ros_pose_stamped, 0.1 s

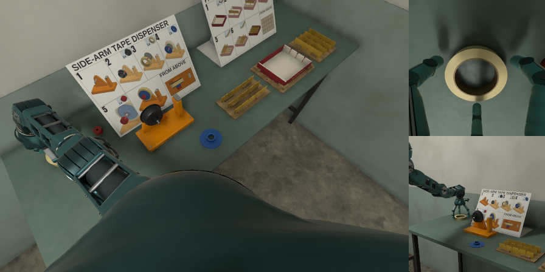R 496 457 33, 0 0 -100, -12 -99 0, 121, tips 0 -69 152, 60 34 152, -60 34 152. Base. Camera 94 -12 706, 47 -9 -88, -18 -98 0
pose: {position: {x: 0.4958, y: 0.4566, z: 0.0326}, orientation: {x: 0.998, y: -0.059, z: 0.002, w: 0.002}}
gripper: {position: 0.1212}
thumb: {thumb_x: 0.0000, thumb_y: -0.0691, thumb_z: 0.1523}
index: {index_x: 0.0597, index_y: 0.0345, index_z: 0.1524}
middle: {middle_x: -0.0595, middle_y: 0.0344, middle_z: 0.1523}
base: {forward: 0.0000, left: 0.0000, turn_left: 0.000}

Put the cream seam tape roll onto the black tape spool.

pose: {position: {x: 0.4959, y: 0.4567, z: 0.0205}, orientation: {x: 0.998, y: -0.059, z: 0.003, w: 0.001}}
gripper: {position: 0.1217}
thumb: {thumb_x: 0.0000, thumb_y: -0.0692, thumb_z: 0.1523}
index: {index_x: 0.0605, index_y: 0.0349, index_z: 0.1522}
middle: {middle_x: -0.0596, middle_y: 0.0349, middle_z: 0.1523}
base: {forward: 0.0003, left: 0.0000, turn_left: 0.000}
